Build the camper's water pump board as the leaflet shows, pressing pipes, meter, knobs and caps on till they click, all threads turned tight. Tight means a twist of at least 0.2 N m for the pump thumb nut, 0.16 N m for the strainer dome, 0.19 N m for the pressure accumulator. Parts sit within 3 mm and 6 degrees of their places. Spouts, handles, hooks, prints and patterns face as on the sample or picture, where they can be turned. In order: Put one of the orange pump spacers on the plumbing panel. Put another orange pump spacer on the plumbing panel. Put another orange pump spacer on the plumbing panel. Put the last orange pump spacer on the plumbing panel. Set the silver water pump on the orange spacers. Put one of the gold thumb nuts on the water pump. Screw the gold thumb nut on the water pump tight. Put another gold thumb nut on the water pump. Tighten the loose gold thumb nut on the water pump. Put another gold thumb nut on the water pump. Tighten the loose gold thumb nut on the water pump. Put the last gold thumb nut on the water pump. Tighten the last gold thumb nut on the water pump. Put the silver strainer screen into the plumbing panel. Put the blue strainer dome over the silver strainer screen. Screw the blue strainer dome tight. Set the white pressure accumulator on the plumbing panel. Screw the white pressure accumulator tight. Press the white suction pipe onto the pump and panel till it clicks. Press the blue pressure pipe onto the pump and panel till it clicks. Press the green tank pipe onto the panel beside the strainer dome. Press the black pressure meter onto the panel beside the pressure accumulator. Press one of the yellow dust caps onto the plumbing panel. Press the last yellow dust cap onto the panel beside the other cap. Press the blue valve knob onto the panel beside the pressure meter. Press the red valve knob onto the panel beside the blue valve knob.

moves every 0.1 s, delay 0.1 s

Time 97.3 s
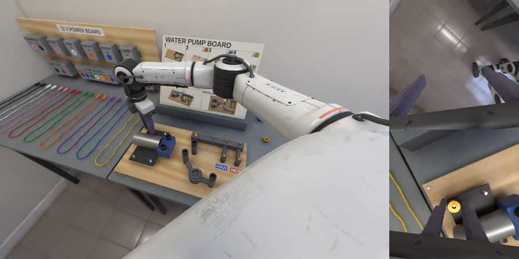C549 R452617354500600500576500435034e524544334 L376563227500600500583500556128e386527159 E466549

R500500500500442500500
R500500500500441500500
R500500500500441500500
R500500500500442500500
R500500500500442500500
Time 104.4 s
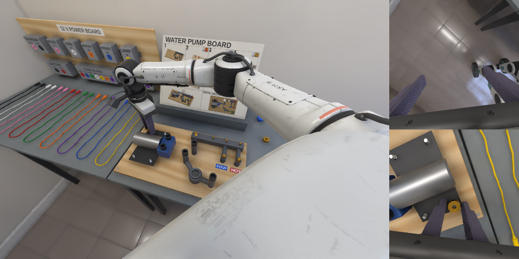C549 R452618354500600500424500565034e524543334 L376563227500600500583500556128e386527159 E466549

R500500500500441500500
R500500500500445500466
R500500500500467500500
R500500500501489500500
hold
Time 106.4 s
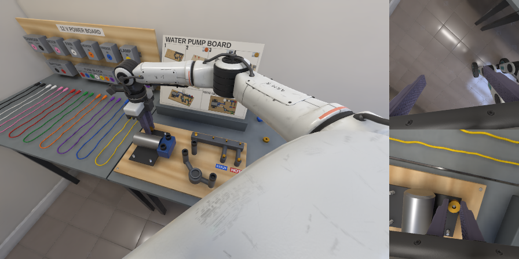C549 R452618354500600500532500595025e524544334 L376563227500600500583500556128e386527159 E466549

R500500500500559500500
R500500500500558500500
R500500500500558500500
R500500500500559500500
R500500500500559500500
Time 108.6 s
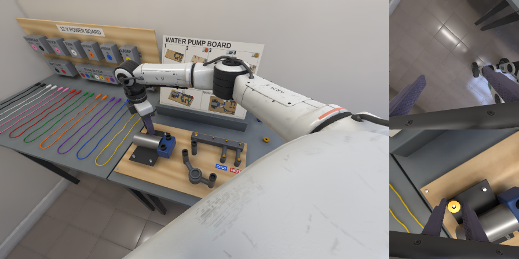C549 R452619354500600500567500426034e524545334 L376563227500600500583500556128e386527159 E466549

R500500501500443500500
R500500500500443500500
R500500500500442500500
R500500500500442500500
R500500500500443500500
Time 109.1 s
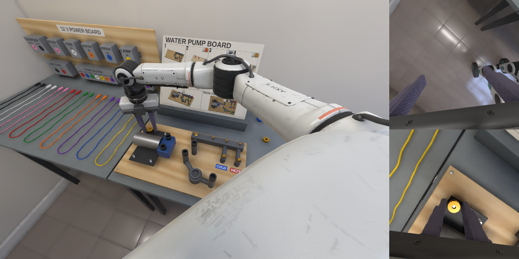C549 R452619354500600500596500527034e524545334 L376563227500600500583500556128e386527159 E466549

R500500500500443500500
R500500500500442500500
R500500500500442500500
R500500500500443500500
R500500500500443500500
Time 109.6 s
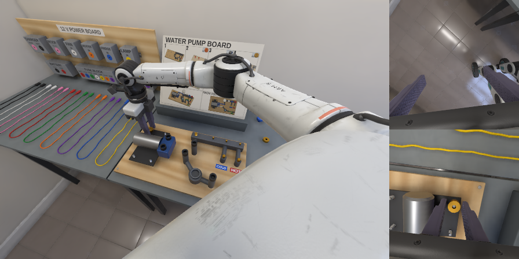C549 R452619354500600500519500598034e524544334 L376563227500600500583500556128e386527159 E466549

R500500500500442500500
R500500500500442500500
R500500500500442500500
R500500500500443499500
R500500500500443499500
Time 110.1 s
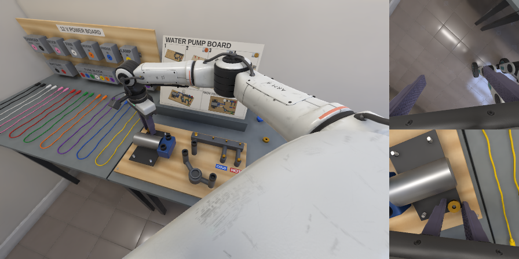C549 R452619354500600500420500561034e524544334 L376563227500600500583500556128e386527159 E466549

R500500500500442500500
R500500500500442500500
R500500500500443500500
R500500500500443500500
R500500500500442499500
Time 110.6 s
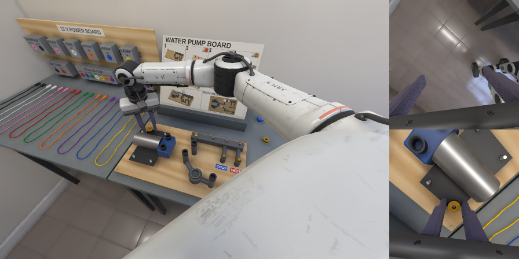C549 R452619354500600500410500456034e524543334 L376563227500600500583500556128e386527159 E466549

R500500500500446499466
R500500500500467500500
R500500500500489500500
hold
hold
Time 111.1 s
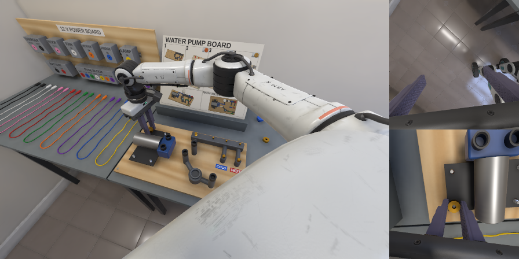C549 R452619354500600500453500412025e523543334 L376563227500600500583500556128e386527159 E466549

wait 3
R500500500500523500500
R500500500500546500500
R500500500500554500500
R500500500500555500500
R500500500500554500500
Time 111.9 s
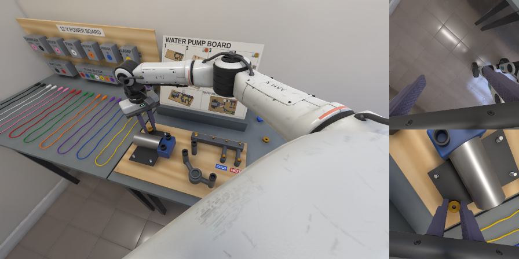C549 R452619354500600500413500450025e523543334 L376563227500600500583500556128e386527159 E466549

R500500500500554500500
R500500500500555500500
R500500500500555500500
R500500500500554500500
R500500500500554500500
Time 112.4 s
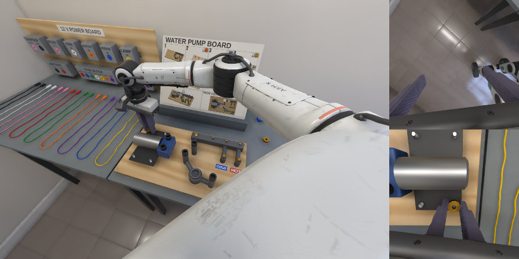C549 R452619354500600500413500550025e524544334 L376563227500600500583500556128e386527159 E466549

R500500500500555500500
R500500500500555500500
R500500500500554500500
R500500500500554500500
R500500500500555500500
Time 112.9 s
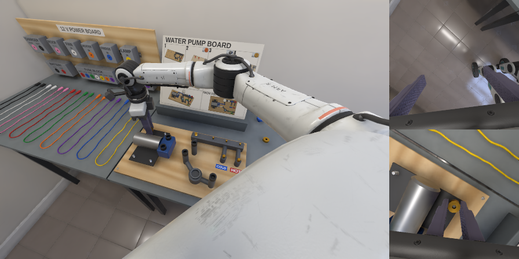C549 R452619354500600500500500600025e524544334 L376563227500600500583500556128e386527159 E466549

R500500500500555500500
R500500500500554500500
R500500500500554500500
R500500500500555500500
R500500500500555500500
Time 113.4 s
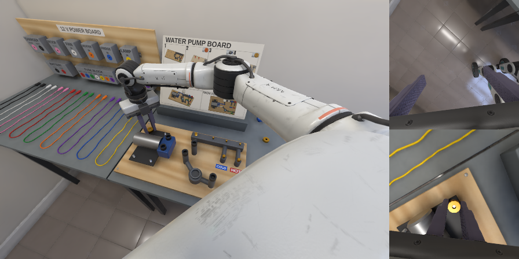C549 R452619354500600500586500550025e524545334 L376563227500600500583500556128e386527159 E466549

R500500500500554500500e500498500
R500500500500554500500
R500500500500555500500
R500500500500554500500
R500500500500548500500
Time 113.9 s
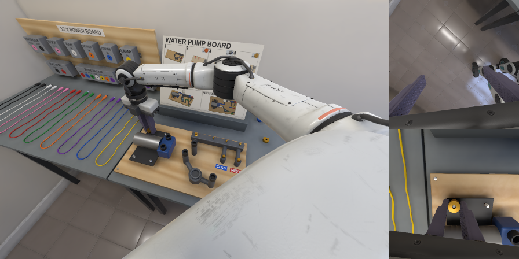C549 R452619354500600500587500450025e524545334 L376563227500600500583500556128e386527159 E466549

R500500500500538500500
R500500500500523500500
hold
hold
hold
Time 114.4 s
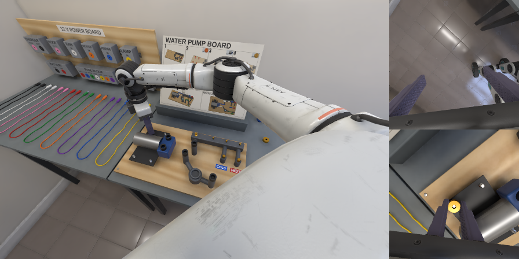C549 R452619354500600500547500412024e524546334 L376563227500600500583500556128e386527159 E466549

R500500500500502500510
hold
hold
hold
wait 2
R500493500
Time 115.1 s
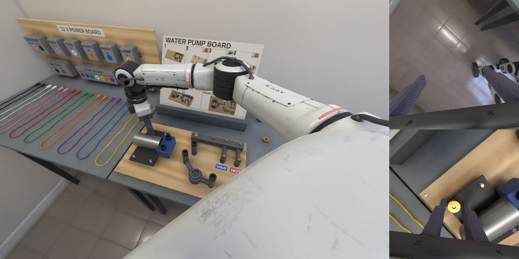C549 R452619354500600500546500411034e524546333 L376563227500600500583500556128e386527159 E466549

R500480500
R503468500500499500500
R508461499500498500500
R521466498500495499514
R538479495501489498500
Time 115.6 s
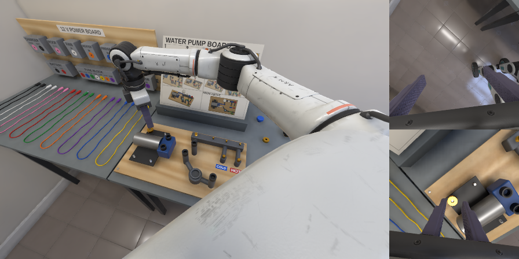C549 R454604353500600501548501412034e526540335 L376563227500600500583500556128e386527159 E466549

R552489494502485497500
R561492494502483496500
R566494494501482496500
R567495495501482496500
R567495497502482497500
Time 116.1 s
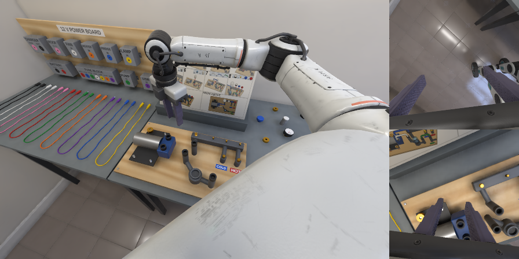C549 R486598350504600506572501430048e554536340 L376563227500600500583500556128e386527159 E466549

R567495499502481497500
R567496500502481497500
R566497502503482497500
R566498504503483497500
R566498506503483498500
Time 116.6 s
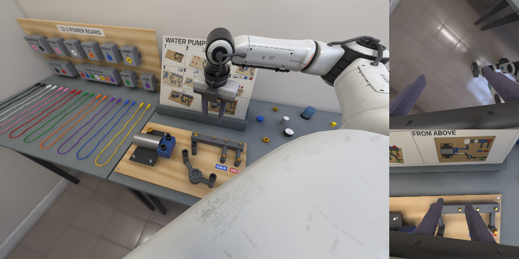C549 R522596350505599514591501459048e590535332 L376563227500600500583500556128e386527159 E466549

R565499508503483498500
R565499510503483498500
R564500514503484498500e542501448
R563501517503485499500e533505450 Le499502501
R561505521503485499500
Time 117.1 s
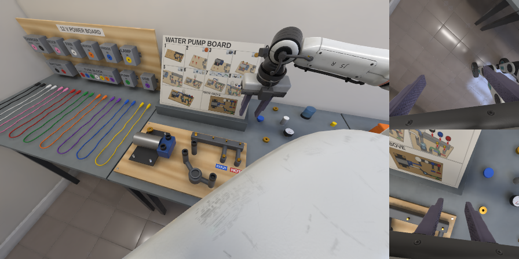C549 R559595356502598521600500490048e619534305 L376563227500600500583500556128e386526159 E466549

R559512524503486499500
R557518527502487499500
R553520532502488500500e506500487
R550521537503490500500e501502500
R546521541503492499500e496502512
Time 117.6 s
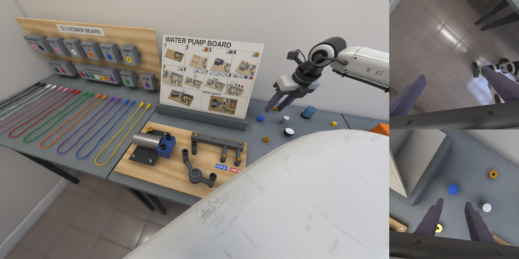C549 R590603372495597525599501515048e627535288 L376563227500600500583500556128e386527159 E466549

R541521545502493499500e490501525
R535522550501495500500
R527521546501497500500
R518516537
R509509524
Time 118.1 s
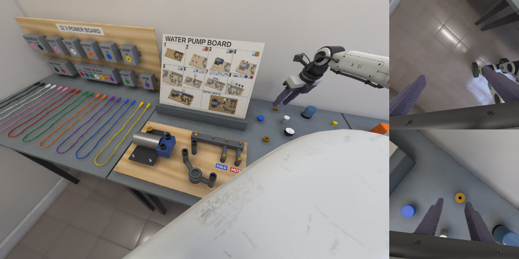C549 R611614395493596526597501524048e621536302 L376562227500600500583500556128e386527159 E466549

R502503510
R498500503501500499500
hold
hold
hold
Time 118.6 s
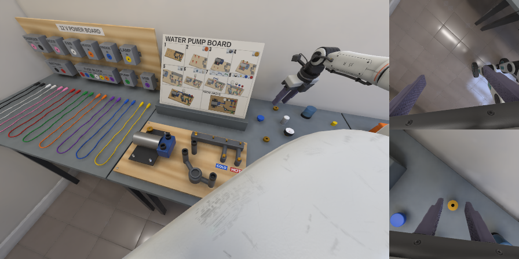C549 R612615400494596527597500524048e617536308 L376562227500600500583500556128e386527159 E466549

hold
R499501500
hold
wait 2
R500509499
R500519499
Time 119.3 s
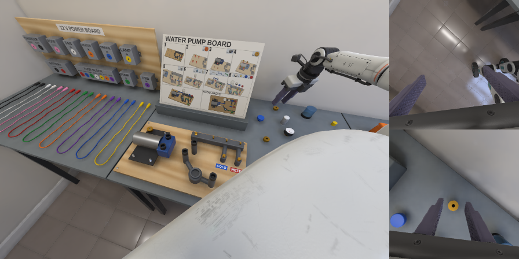C549 R612615400494596527597500524048e617536308 L376562227500600500583500556128e386527159 E466549

R500522499
R500520499
R501512499
hold
hold
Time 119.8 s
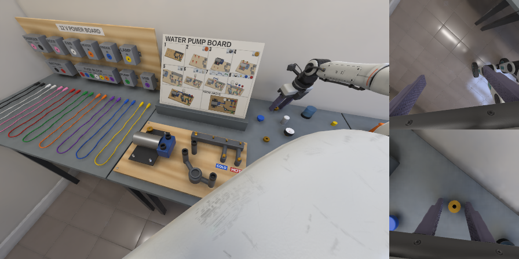C549 R612625399494596527597500524048e616537310 L376562227500600500583500556128e386527159 E466549

R500499500500500500460
R500499500500500500460
R500500500500500500460
hold
R500500500500500500460
R500500500500500500474
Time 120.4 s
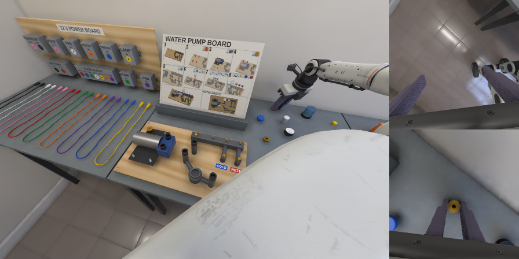C549 R612625399494596527597500524026e616537310 L376562227500600500583500556128e386527159 E466549

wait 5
R501500500
hold
hold
hold
R498488496500496500500
R495477488500491500500
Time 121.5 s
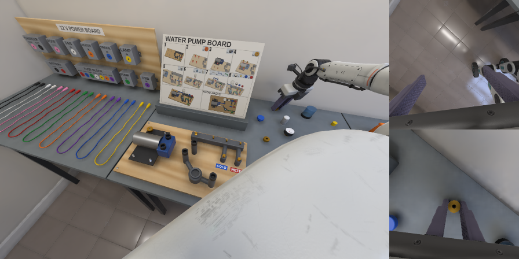C549 R612625399493596527597500525025e616537309 L376562227500600500583500556128e386527159 E466549

R488476472500481500500
R479478458500471501500e521498464 Le499500500
R471480451499465501500e519501463
R464482450499462501500e514501469
R459482453499461500500e509501477
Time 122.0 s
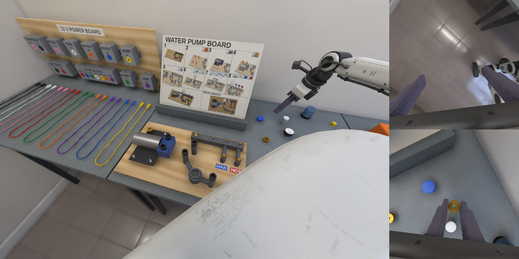C549 R601613380482596521574499567025e625536294 L376563227500600500583500556128e385527159 E466549

R454482456499460500500e505501486
R448482460498460501500e501500498
R444482464498461501500e497500509
R441483469499461500500e493500519
R438484473499462501500e489500528
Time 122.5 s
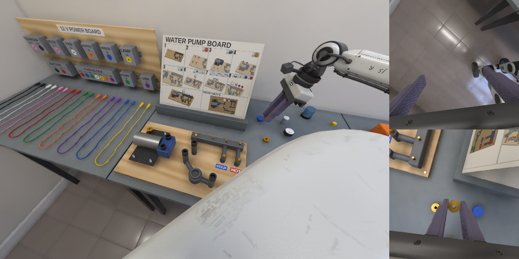C549 R574603357473596503508499600025e627536288 L376563227500600500583500556128e385527159 E466549

R436486478499464501500
R436490482499466500500
R436497485499468500500
R435504489500469501500
R435508493500470501500
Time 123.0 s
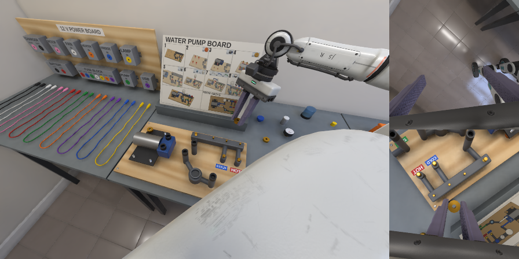C549 R539598347478596485444501583025e616535309 L376563227500600500583500556128e386527159 E466549

R435509495500472501500
R435510497500473501500e441499542
R436511500501474501500e435500537
R436512502501475501500e431502529
R436512504501476501500e428504521
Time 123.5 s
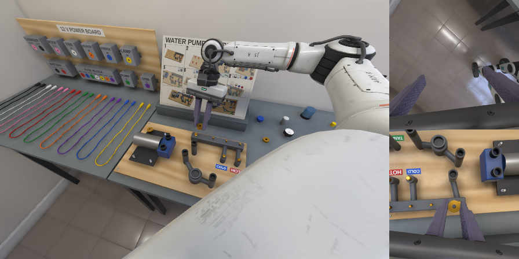C549 R503604345489596475409501542025e584535334 L376563227500600500583500556128e386527159 E466549

R436513506501477501500
R439514506501479500500
R451512506501483500500
R466510505501489501500
R484505504501495501500
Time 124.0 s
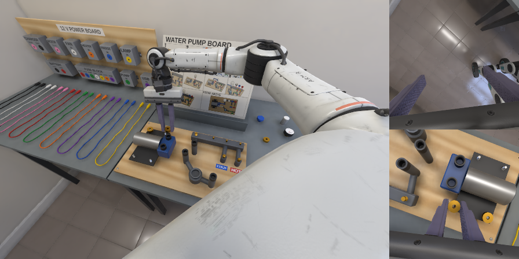C549 R472611347500596472400501504025e544539340 L376563227500600500583500556128e386527159 E466549

R496501503
hold
R501500501
hold
hold
R500506501
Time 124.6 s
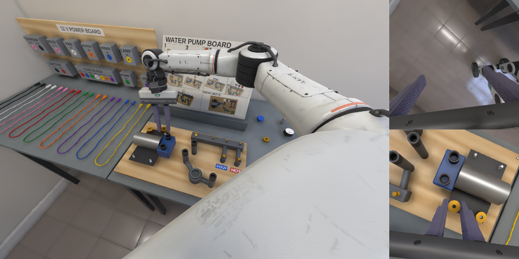C549 R469611348500596473400500502025e539539339 L376563227500600500583500556128e386527159 E466549

R500511501
R500512500
R500510500
R500506500
hold
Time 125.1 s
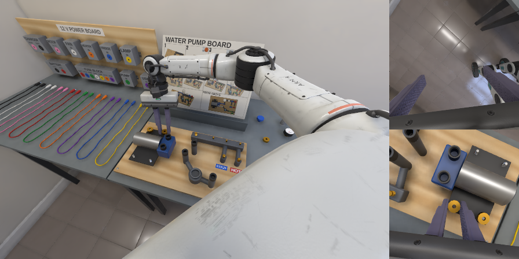C549 R469616348500596472400500502025e538542338 L376563227500600500583500556128e386527159 E466549

hold
R500501500500500500511
hold
hold
hold
R500499501504500500500
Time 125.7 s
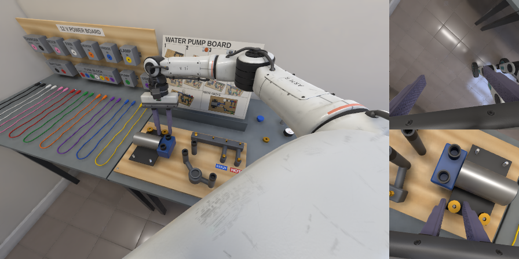C549 R469617348499596472400500502036e538542338 L376563227500600500583500556128e386527159 E466549

R500498501510500500500
R500498501516495500500
R500500501519487501500
R500501501515476502500
R500500501506464501500
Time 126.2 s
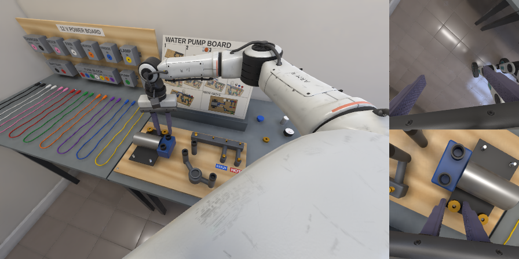C549 R469617349500600494400500492036e542538339 L376563227500600500583500556128e386527159 E466549

R500501501501457500500
R500501500500455500500e501499500
R500501499500459500500
R500500500500468500500
R500501500500480500464
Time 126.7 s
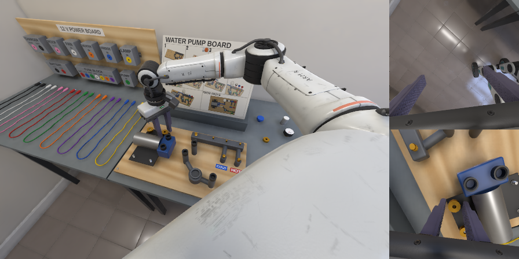C549 R469617349500600500434500425036e543538340 L376563227500600500583500556128e386527159 E466549

R500500500500491500500
R500500500
hold
hold
hold
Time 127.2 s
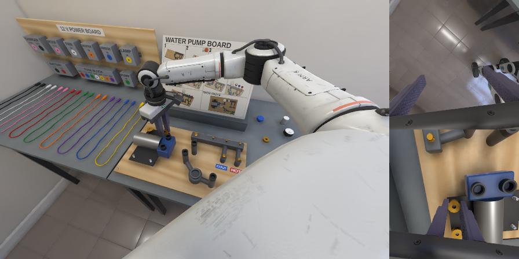C549 R469617349500600500449500414024e543538340 L376563227500600500583500556128e386527159 E466549

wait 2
R500501500
R500502500500504500500
R500503500500525500500
R500503500500547500500
R500503500500556500500e499498500
R500503500499558500500
